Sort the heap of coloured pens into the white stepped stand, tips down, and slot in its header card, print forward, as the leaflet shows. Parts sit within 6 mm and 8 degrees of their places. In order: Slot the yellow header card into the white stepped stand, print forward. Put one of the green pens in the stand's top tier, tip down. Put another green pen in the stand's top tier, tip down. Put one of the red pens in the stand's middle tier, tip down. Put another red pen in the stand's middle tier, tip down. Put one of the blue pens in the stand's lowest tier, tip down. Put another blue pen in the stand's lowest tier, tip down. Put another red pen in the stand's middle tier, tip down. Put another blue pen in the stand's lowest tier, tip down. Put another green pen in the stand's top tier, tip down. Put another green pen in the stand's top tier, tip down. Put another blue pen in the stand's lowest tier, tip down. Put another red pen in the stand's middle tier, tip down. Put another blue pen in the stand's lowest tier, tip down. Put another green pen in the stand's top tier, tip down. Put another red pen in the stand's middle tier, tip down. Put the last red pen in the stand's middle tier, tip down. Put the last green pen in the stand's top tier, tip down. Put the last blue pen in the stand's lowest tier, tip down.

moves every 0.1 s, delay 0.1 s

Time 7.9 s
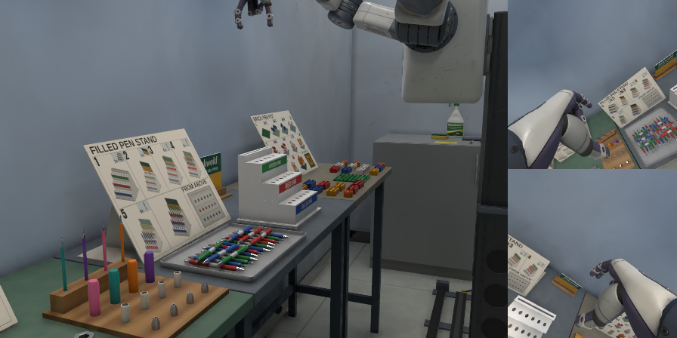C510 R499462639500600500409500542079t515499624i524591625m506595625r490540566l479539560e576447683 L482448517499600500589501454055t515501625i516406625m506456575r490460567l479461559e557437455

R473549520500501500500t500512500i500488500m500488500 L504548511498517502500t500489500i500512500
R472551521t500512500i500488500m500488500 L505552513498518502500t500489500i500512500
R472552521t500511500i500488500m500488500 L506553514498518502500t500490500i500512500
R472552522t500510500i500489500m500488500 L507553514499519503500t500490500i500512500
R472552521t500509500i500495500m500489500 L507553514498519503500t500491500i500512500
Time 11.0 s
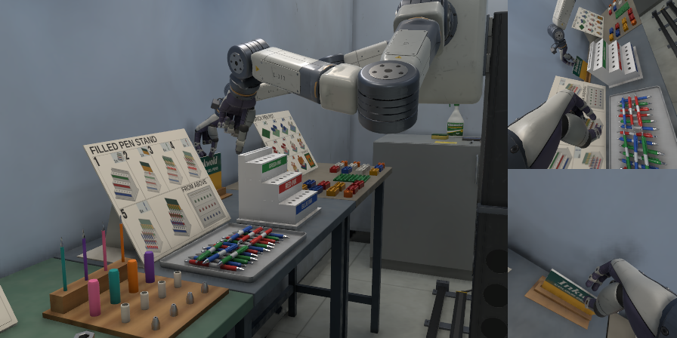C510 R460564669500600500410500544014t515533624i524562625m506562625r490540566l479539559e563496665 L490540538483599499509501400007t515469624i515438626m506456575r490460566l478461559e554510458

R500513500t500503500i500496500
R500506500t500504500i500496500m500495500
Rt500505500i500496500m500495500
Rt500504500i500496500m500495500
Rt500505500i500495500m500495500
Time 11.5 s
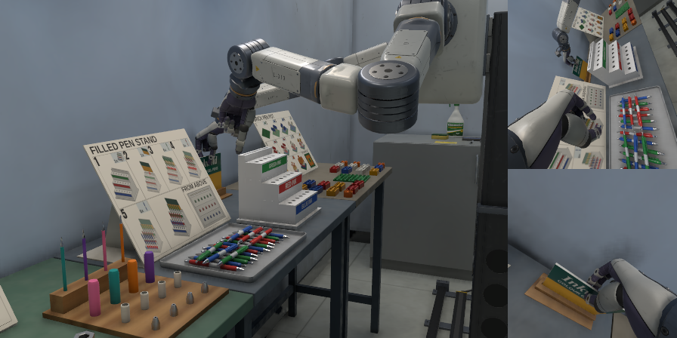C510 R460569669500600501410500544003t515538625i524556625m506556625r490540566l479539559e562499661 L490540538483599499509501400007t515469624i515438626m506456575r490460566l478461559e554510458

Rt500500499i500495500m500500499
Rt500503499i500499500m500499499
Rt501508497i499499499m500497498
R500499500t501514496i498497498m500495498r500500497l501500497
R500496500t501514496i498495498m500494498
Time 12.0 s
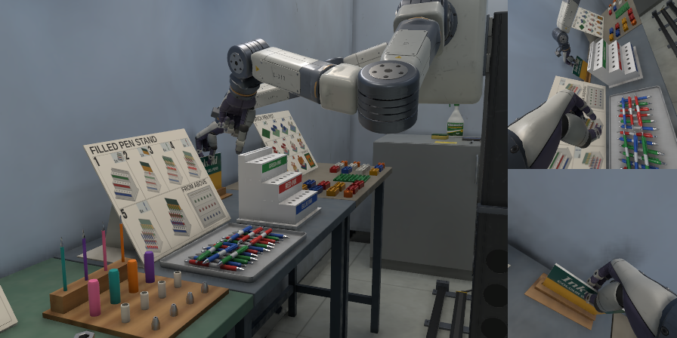C510 R459569669500600501410500544001t515539624i524554626m506554625r490540566l479539559e562499661 L490540538483599499509501400007t515469624i515438626m506456575r490460566l478461559e554510458

R500490500t501512496r500500497
R500483500m499493497r500500497l501500498
R501476498l500500498
R504470496r500500497l500500498
R509465492501500501500r500501497l500500498e510488525
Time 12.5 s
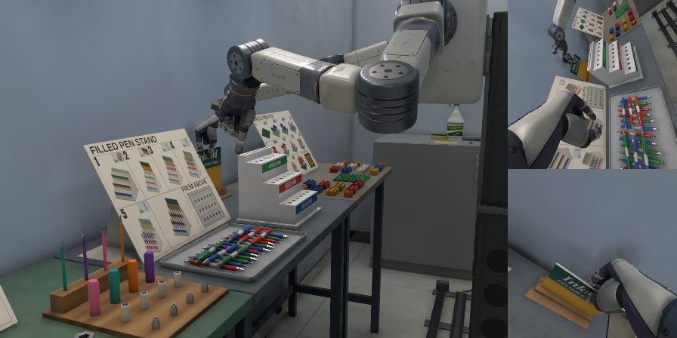C510 R460561668500600501410499544000t515540624i523555626m506554625r490540561l479539555e563496665 L490540538483599499509501400007t515469624i515438626m506456575r490460566l478461559e554510458

R515460486502500502500
R520456479502500502500m500494497r500501498l500501498
R525454474503500502500
R528453471503500503500
R529453470503499503500r500501499l500501499
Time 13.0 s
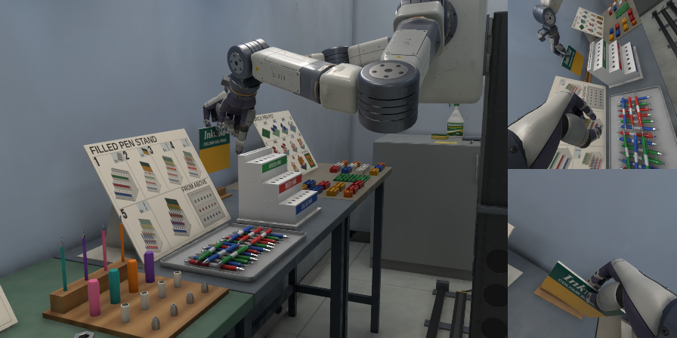C510 R468541659496600505410494544000t515540624i523555626m506554625r490541558l478540552e569488678 L490540538483599499509501400007t515469624i515438626m506456575r490460566l478461559e554510458

R529453470503499503500
R529453470504500503500
R530457468504500503500r499501499l500501499
R531465467504500503500
R533475465505499503500e498492498
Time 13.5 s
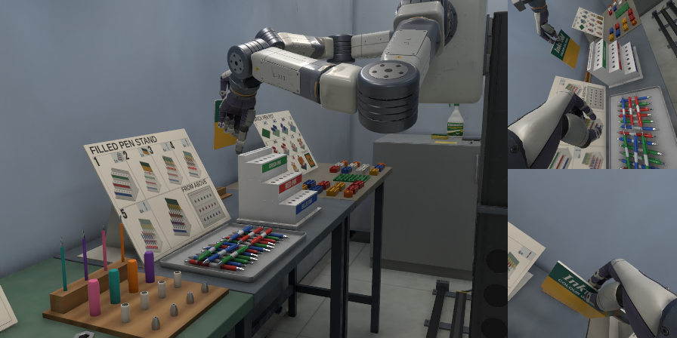C510 R483519645489599511411485543000t515540624i523555626m506554625r490542557l478541551e573478685 L490540538483599499509501400007t515469624i515438626m506456575r490460566l478461559e554510458

R537486462505499504500e495496494
R538496460505499505500e493498492
R537504461505500504500e490493489
R532508465504500503500e488486486
R527509471503500502500e489480486
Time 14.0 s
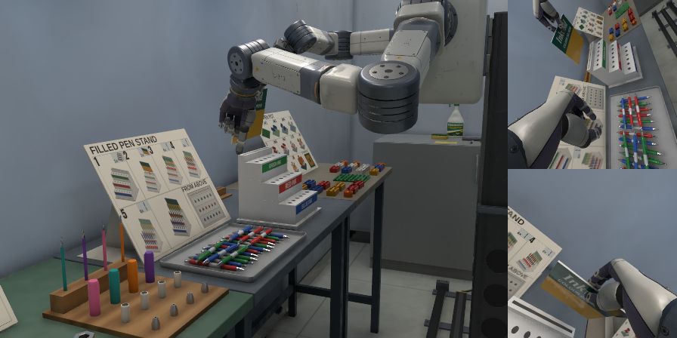C510 R500514627481596519412474540000t515540624i523555626m506554625r490542556l478542551e571475683 L490540538483599499509501400007t515469624i515438626m506456575r490460566l478461559e554510458

R519509480502500501500e491484488
R512508488e494487491
R506505493
hold
hold
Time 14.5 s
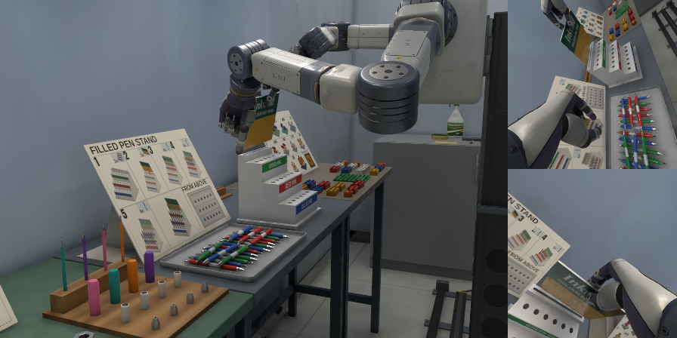C510 R507518620479595521413472540000t515540624i523555626m506554625r490542556l478542551e567468678 L490540538483599499509501400007t515469624i515438626m506456575r490460566l478461559e554510458

hold
hold
R501501500501498499500
R501503500501496498500t500511497r500501499
R501505500501496498500
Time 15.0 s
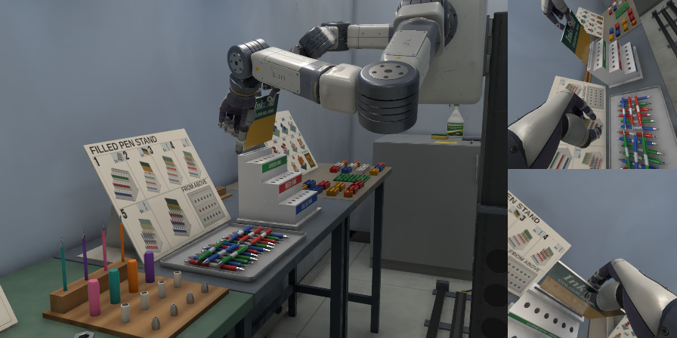C510 R507518619480595522412473538000t515540624i523555626m506554625r490542556l478542551e567467678 L490540538483599499509501400007t515469624i515438626m506456575r490460566l478461559e554510458

R500506500501497499500
R500506500500497499500
R498505500
R497504501498499498500
R495502502497500497500
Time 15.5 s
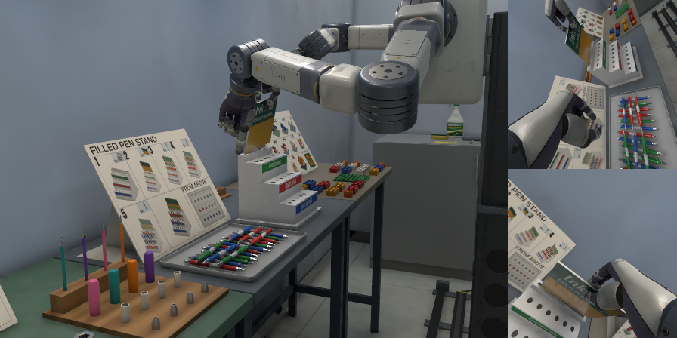C510 R507521619481596521409474534000t515540625i523555626m506554625r490543556l478542551e567468679 L490540538483599499509501400007t515469624i515438626m506456575r490460566l478461559e554510458

R494501502496500497500
R493500502496500497500
R493500501496500497500
R493500501496500496500
R493500501496500497500
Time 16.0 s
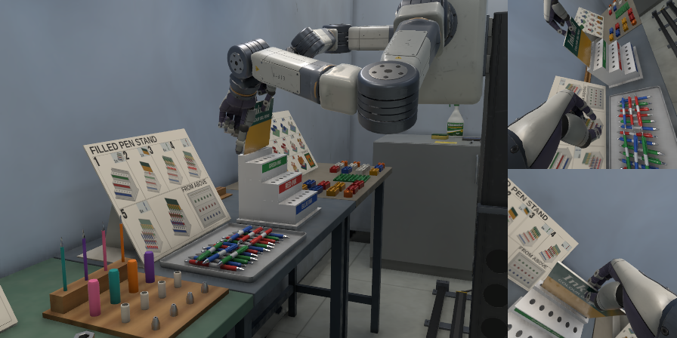C510 R504521620486598515408482535000t515540625i523555626m506554625r490543556l478542551e568469680 L490540538483599499509501400007t515469624i515438626m506456575r490460566l478461559e554510458

R493501502497500497500
R493501502497500497500
R494501501496499496500
R494501501496500497500
R494502502496500497500
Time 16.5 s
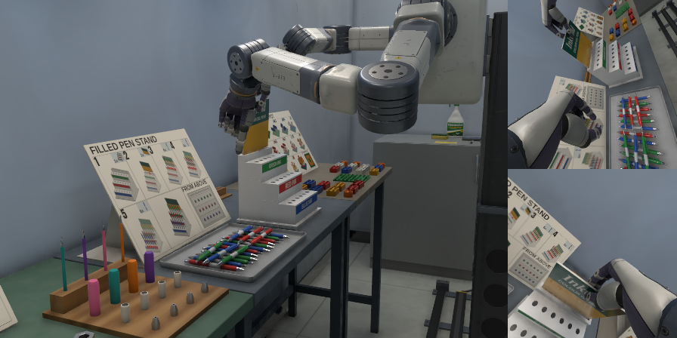C510 R501522620492599508407490536000t515540625i523555626m506554625r490543556l478542551e569470680 L490540538483599499509501400007t515469624i515438626m506456575r490460566l478461559e554510458

R495503503496500498500
R498505503
R500506503498500500500
R501506503498500501500
R502505502497500501500
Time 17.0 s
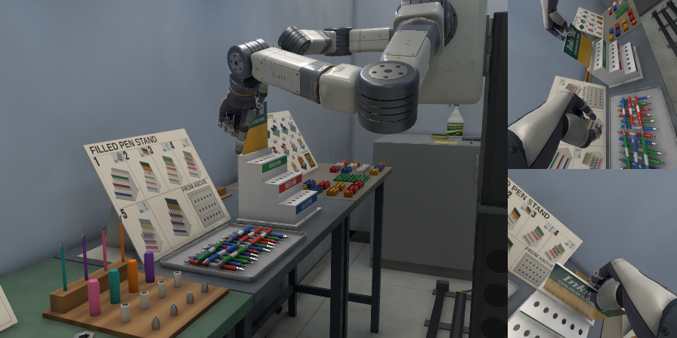C510 R500524622494600504407493536000t515540625i523555626m506554625r490543556l478542551e570472682 L490540538483599499509501400007t515469624i515438626m506456575r490460566l478461559e554510458

R502505502
R501506503498500501500
R501506503498500501500
R501506503498500501500
R501505502498500501500
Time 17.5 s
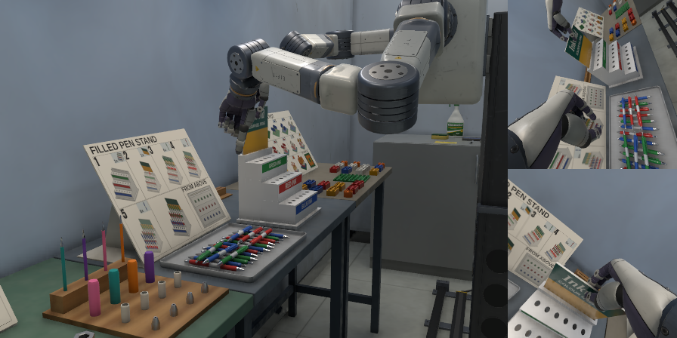C510 R500527623493600500407493536000t515540625i523555626m506554625r490543556l478542551e572474684 L490540538483599499509501400007t515469624i515438626m506456575r490460566l478461559e554510458

R501505502498500501500
R501504502
R501503502
hold
hold
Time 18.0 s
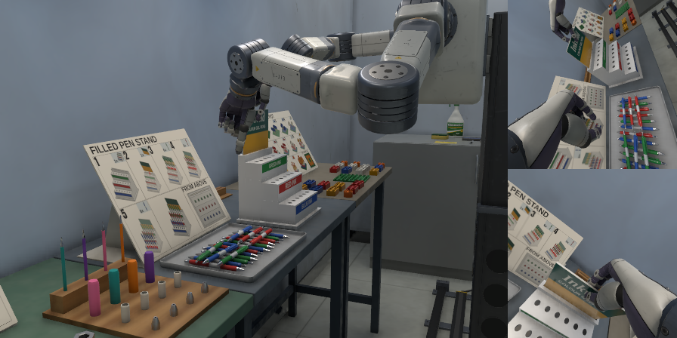C510 R501529624492600498407493537000t515540625i523555626m506554625r490543556l478542551e573476686 L490540538483599499509501400007t515469624i515438626m506456575r490460566l478461559e554510458

Rt500510496i500495498
Rt500505498i500498499m500497498
Rt500499500i500501500m500501500 L500500500
Rt500498500i500503500m500503500
Rt500496500i500504500m500504500
Rt500488500i499511500m500512500r500498502l501499502
Rt500486500i500512500m500513500r500499503l500499503
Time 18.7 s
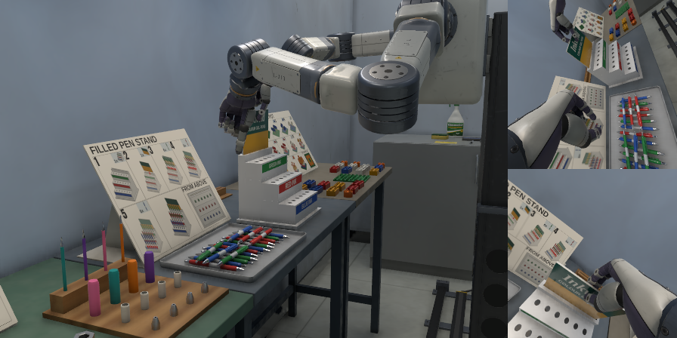C510 R501529624492600498407493537006t515536625i524558626m507557625r490543556l478542551e573476686 L490540538483599499509501400007t515469624i515438626m506456575r490460566l478461559e554510458

Rr500498507l501498506
Rt500495499l500499504
hold
Rr500500502l500500502
Rr500500502
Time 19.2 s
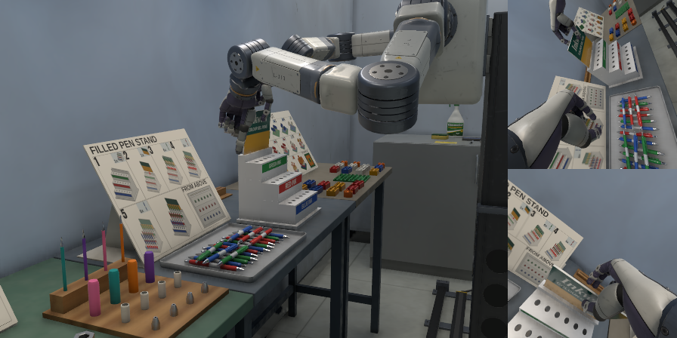C510 R501529624492600498407493537030t515524624i524569626m507569625r490540563l478540556e573476686 L490540538483599499509501400007t515469624i515438626m506456575r490460566l478461559e554510458

Rr500500502
R500497500r500500502l501500502
R500493500r500500502
R501486501499500500500
R503478503498500501500l500499501
R510475512495501502500
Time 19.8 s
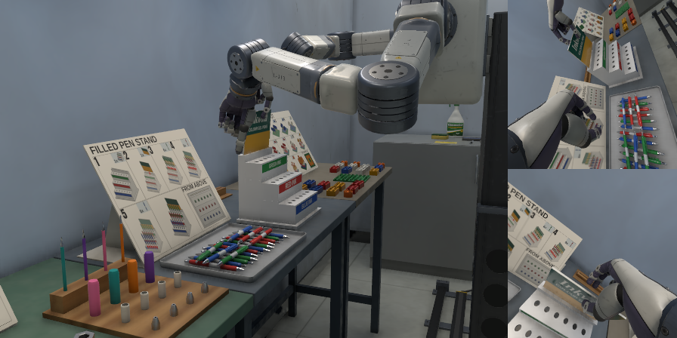C510 R501526624492600497407493537030t515524624i524569626m507569625r490540566l479540559e574474686 L490540538483599499509501400007t515469624i515438626m506456575r490460566l478461559e554510458

R519475524490502503500
R531483539483503505500
R541490553477504507500
R551501558474505508500
R556509556473505508500
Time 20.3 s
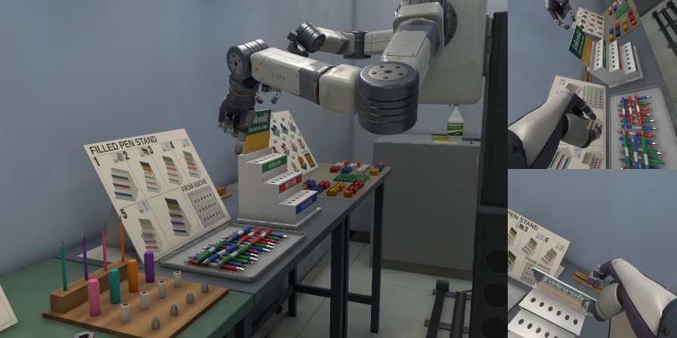C510 R511516636485596478409495541030t515524624i524569626m507569625r490540566l478539560e594475702 L490540538483599499509501400007t515469624i515438626m506456575r490460566l478461559e554510458

R559518546475504508500
R561527538478504507500
R564534531480504506500
R565538528480503506500
R556533524483503505500
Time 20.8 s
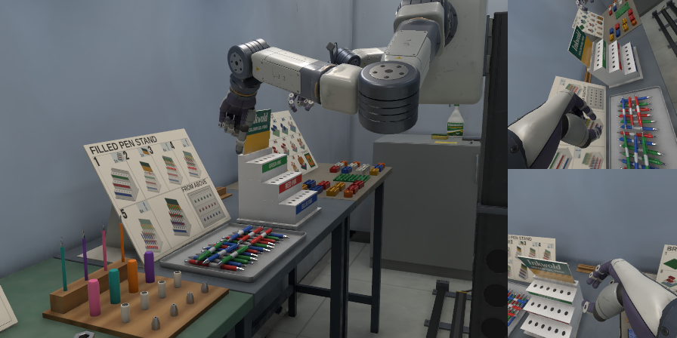C510 R540525657470577444413502549030t515524624i524569626m507569625r490540566l478539560e649480712 L490540538483599499509501400007t515469624i515438626m506456575r490460566l478461559e554510458

R541524517488502504500
R527517511491501503500
R521515508492500502500
R519513509494501501500
R514509508497502501500e504487498 Le500500501
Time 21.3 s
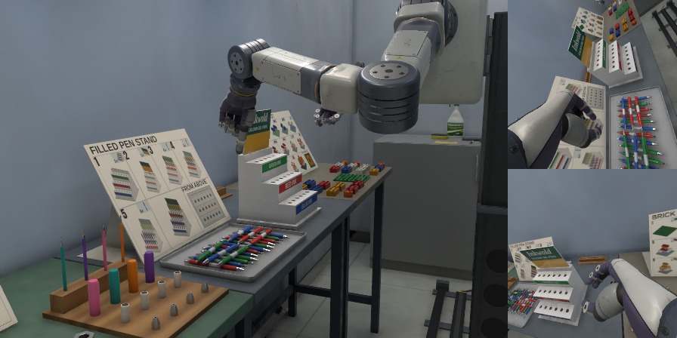C510 R560537665463561430414506551030t515524624i524569626m507569625r490540566l478539560e671473706 L490540538483599499509501400007t515469624i515438626m506456575r490460566l478461559e554510458

R508505506498501501500e498487501 Le500500501
R505504502e494487502
R504504499498499500500e493489502
R504503499498500500500
R505504501498500500500
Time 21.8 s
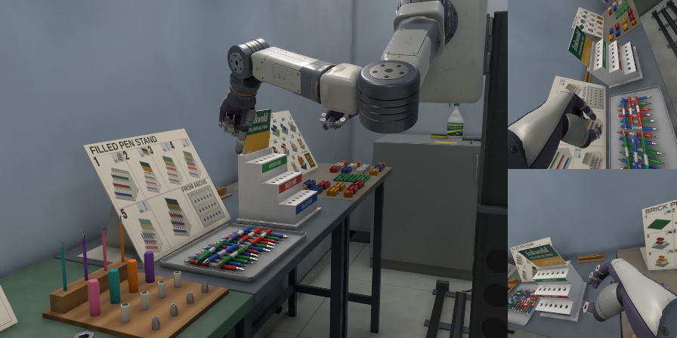C510 R564539667461558428415507552030t515524624i524569626m507569625r490540566l478539560e671467705 L490540538483599499509500400007t515469624i515438626m506456575r490460566l478461559e554510458

R505502502
R504503501
hold
hold
R500500500
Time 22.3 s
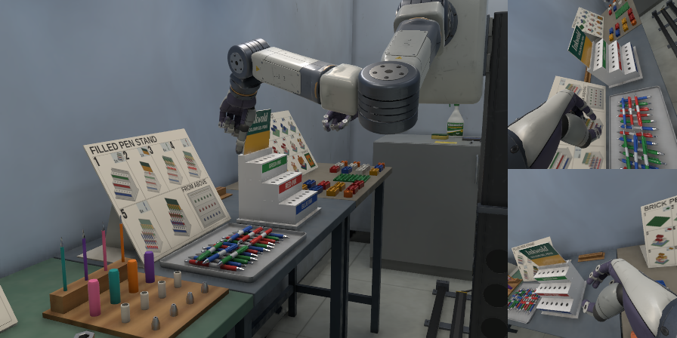C510 R566540667461557427415508552030t515524624i524569626m507569625r490540566l478539560e670465706 L490540538483599499509501400007t515469624i515438626m506456575r490460566l478461559e554510458

hold
L500502499499499501500
L501507498497497503500
L501514496495494505500
L501526493492488508500
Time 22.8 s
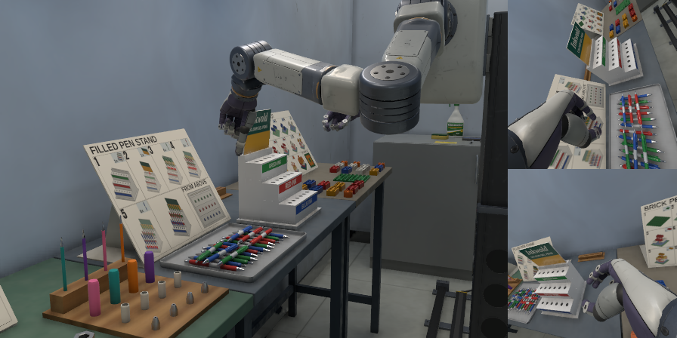C510 R566540667461557427415508552030t515524624i524569626m507569625r490540566l478539560e670465706 L490542537481598496512498401007t515469624i515438626m506456575r490460566l478461559e554510458

L501536490489482512500
L501546489488476515500
L500551488488472516500e533543517
L500554490490469516500e540558531
L499556491492466516500e545563543
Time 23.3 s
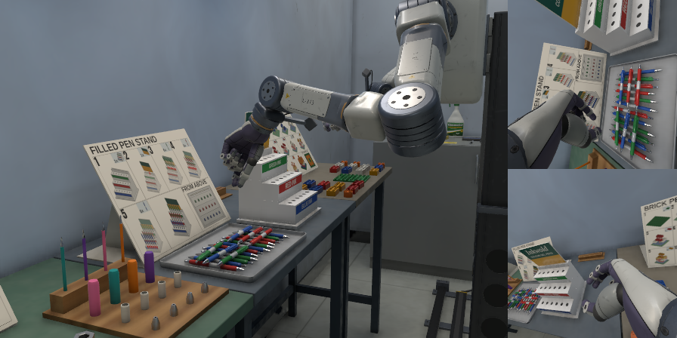C510 R566540667461557427415508552030t515524624i524569626m507569625r490540566l478539560e670465706 L490562531467590470547488413007t515469624i515438626m506456575r490460566l478461559e564519459

L498555490494466516500
L498552489495469515500
L499544488496475512500
L500536488497482509500
L499524489498489506500
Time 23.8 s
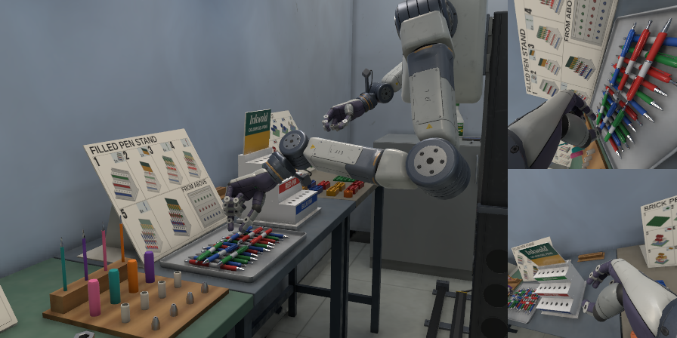C510 R566540667461557427415508552030t515524624i524569626m507569625r490540566l478539560e670465706 L489585525469579447585497447007t515469624i515438626m506456575r490460566l478461559e584544481

L499515491498494503500
L499506494
hold
hold
hold
L500506500
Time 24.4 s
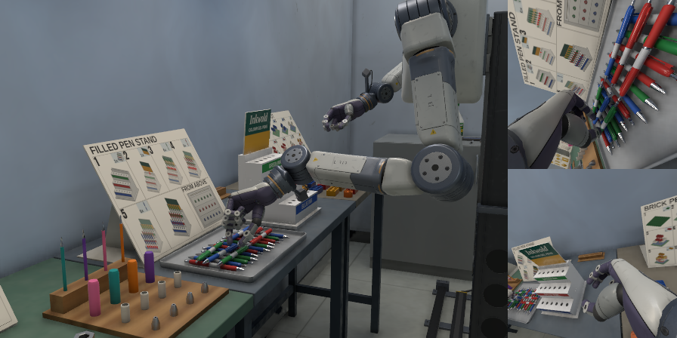C510 R566540667461557427415508552030t515524624i524569626m507569625r490540566l478539560e670465706 L489590521471577443589500454007t515469624i515438626m506456575r490460566l478461559e588547486

L501511500
L501515501
L501513501t500494500i501506500
L500510500
L500506500t500494500i501506500
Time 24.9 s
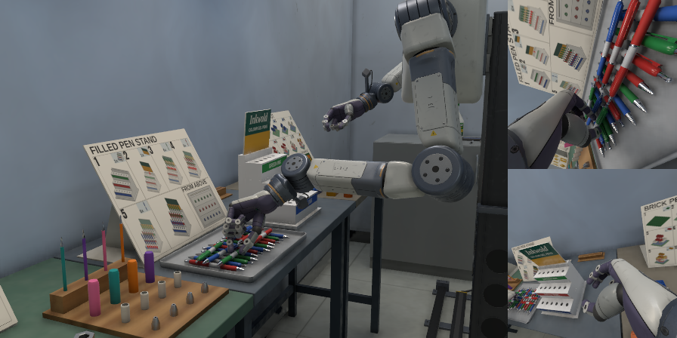C510 R566540667461557427415508552030t515524624i524569626m507569625r490540566l478539560e670465706 L489596522471577443589500454003t515466625i516440626m506456575r490460566l478461559e589548487

L500504500t500495500i500506500
Lt501496498i500505498m500500499
Lt502496498i501506497m500500497r500500498l501500498
Lr500500497
Li501505498m500500497l500500497
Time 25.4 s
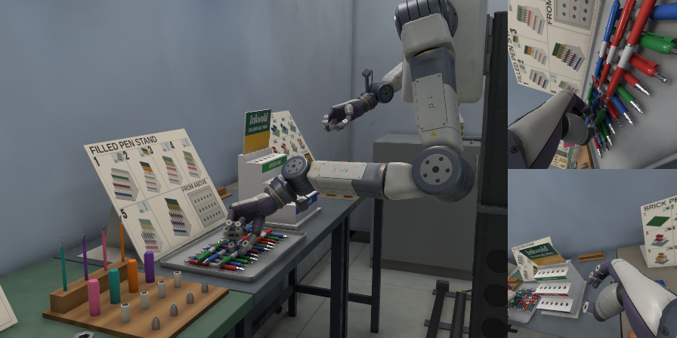C510 R566540667461557427415508552030t515524624i524569626m507569625r490540566l478539560e670465706 L489597522470576443589500454000t514464624i516443626m506456573r490460565l479461558e589548487

Lt503495499i501504499m500500497r500500497
hold
hold
L500496501501500500500
L501489503502500500500t502496499i500504499m500500499r500499499
L503477510505499499500r500499500
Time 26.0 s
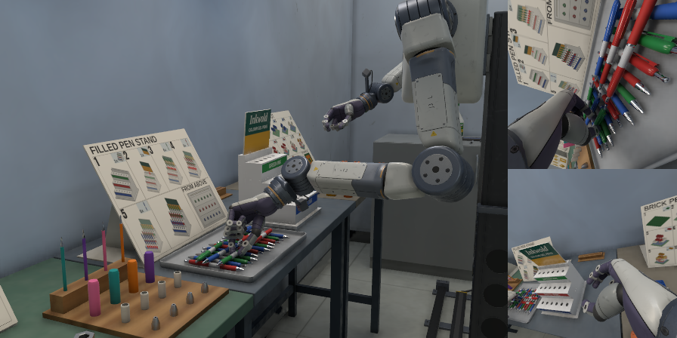C510 R566540667461557427415508552030t515524624i524569626m507569625r490540566l478539560e670465706 L489596522471577443589500454000t515464624i516443626m506456570r490460561l478461556e589548487

L506466519508497498500t500497499
L509457533514495497500m500501500
L512451543518493497500
L514449550521493496500m500500501e491513532
L515448553523492496500m500500501
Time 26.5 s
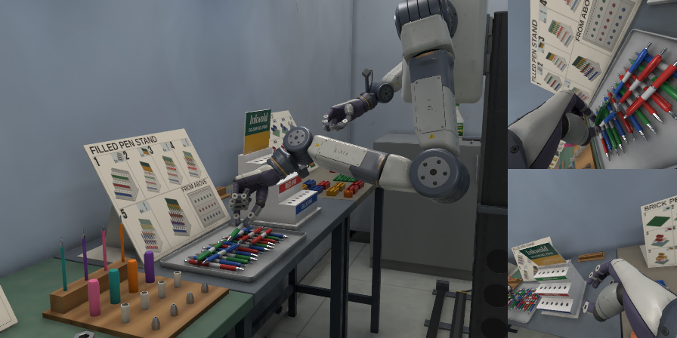C510 R566540667461557427415508552030t515524624i524569626m507569625r490540566l478539560e670465706 L493580534476586456591505460000t515465624i516443626m506456569r490459561l478461556e589550492

L515449554524492495500i500503499r500500501
L515449555524492495500e477510541
L516449554523492495500e466504530
L515451553523492495500e460500525
L515456555524492495500e459497523
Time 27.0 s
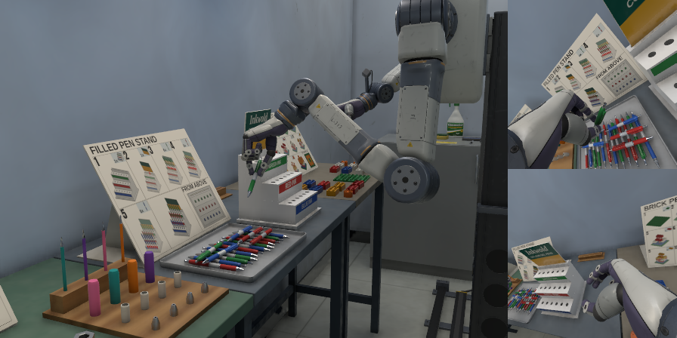C510 R566540667461557427415508552030t515524624i524569626m507569625r490540566l478539560e670465706 L501555561486599490596511476000t515465624i516443626m506456570r490459562l478461556e579555510

L515462558525492495500e459494520
L515470562527491496500e464493517
L515477566528491496500e471493516
L514484568529491496500e477493515
L514488569529491496500e480493515
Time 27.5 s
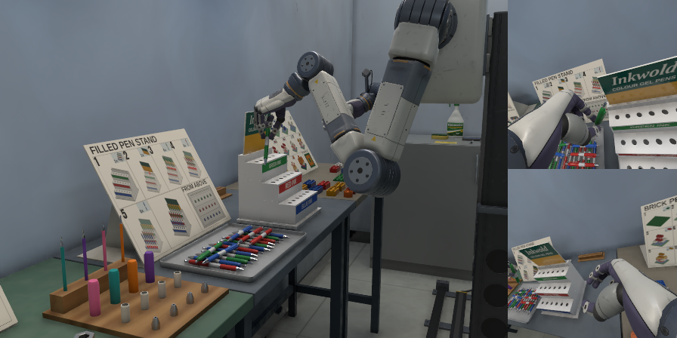C510 R566540667461557427415508552030t515524624i524569626m507569625r490540566l478539560e670465706 L509538592492595532599510495000t515465624i516443626m506456570r490459562l478461556e561553521

L514493569528491497500e481492515
L514495568527491497500e480491517
L511499559523493497500e483492516
L508502548519495498500e487494514
L505505532512497499500e495497510
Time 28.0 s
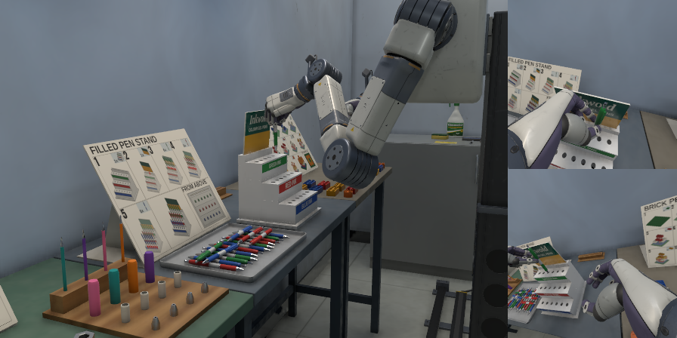C510 R566540667461557427415508552030t515524624i524569626m507569625r490540566l478539560e670465706 L515533626489573568599503513000t515465624i516443626m506456570r490459562l478461556e552549529

L502505519507498499500e500500507
L501504508
hold
hold
hold
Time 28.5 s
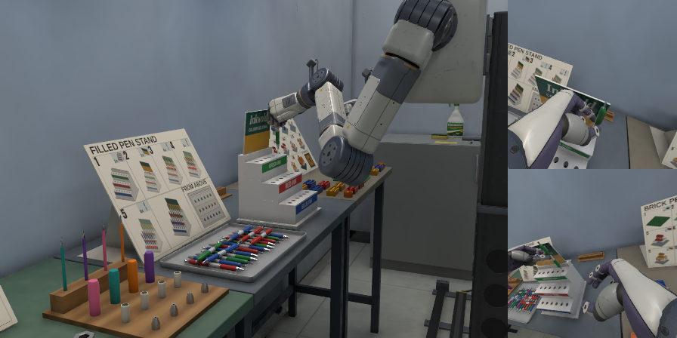C510 R566540667461557427415508552030t515524624i524569626m507569625r490540566l478539560e670465706 L517534636488564576599500516000t515465624i516443626m506456570r490459562l478461556e551548533

L500503498500502502500
L500506497499504504500
L501509498499503504500
L500509499
L500512500
L500515500
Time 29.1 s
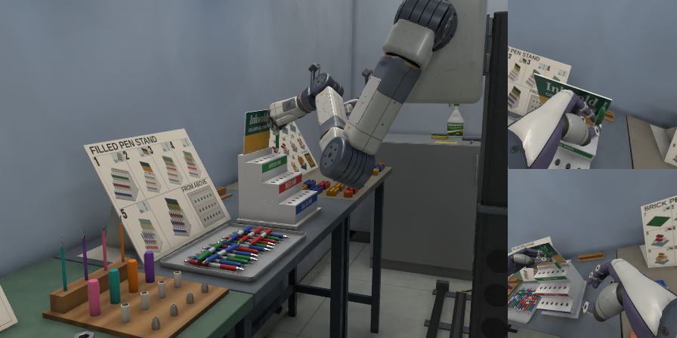C510 R566540667461557427415508552030t515524624i524569626m507569625r490540566l478539560e670465706 L517537635488564576599504513000t515465624i516443626m506456570r490459562l478461556e551549529

L500521501498500499500
L499524502497500498500
L499522502497500499500e501500497
L499518501t499498499
L499511500t500499500i500501500
